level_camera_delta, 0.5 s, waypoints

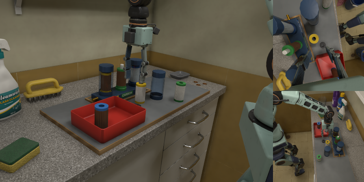R 11 253 814, 1 100 0, 75 0 -66, 62. Base. Camera 1268, 3 36 93, 100 -7 0

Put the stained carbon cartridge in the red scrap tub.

R463433565500500500500
